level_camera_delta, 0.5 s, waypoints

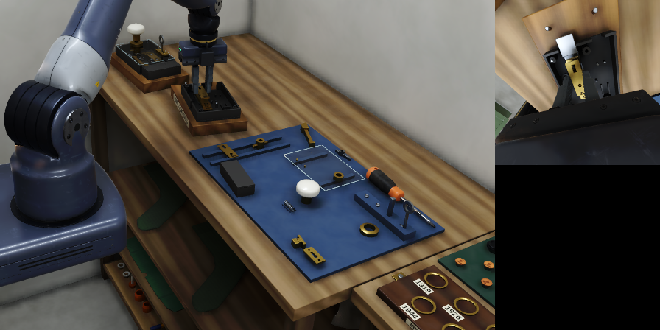R -70 687 1449, 0 100 0, 95 0 32, 21. Base. Camera 755, 4 53 85, 100 -7 0

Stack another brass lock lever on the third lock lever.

R500507500500500500479 B500500500
